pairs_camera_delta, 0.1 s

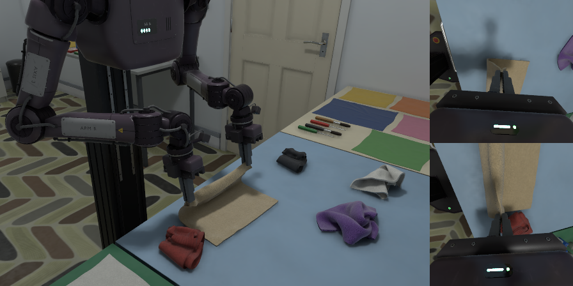R -71 147 954, 14 93 33, 74 12 -66, 4. L 101 57 1110, 13 94 33, 74 12 -66, 5. Base. Camera 1425, 2 -90 -45

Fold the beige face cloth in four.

R: position x=+10 y=+14 z=-4 rotation rx=+1.8 ry=+1.0 rz=+2.6 grip=-4 | L: position x=+15 y=+14 z=-12 rotation rx=+1.5 ry=+1.2 rz=+2.2 grip=+2 | base forward=+0 left=+0 turn_left=+0.0
